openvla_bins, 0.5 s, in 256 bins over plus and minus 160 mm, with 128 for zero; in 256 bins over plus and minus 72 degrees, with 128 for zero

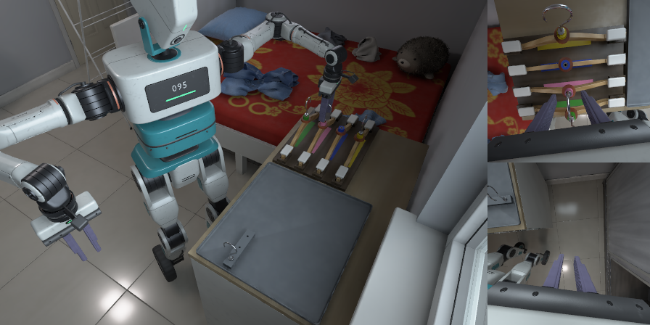R -391 223 842, 2 71 71, -73 49 -48, 26. L 338 -201 1384, 2 71 70, -50 61 -61, 62. Base. Camera 1772, -2 -71 -70

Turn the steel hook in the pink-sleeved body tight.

128 128 128 128 128 128 52 128 128 128 126 56 56 123 128 128 128
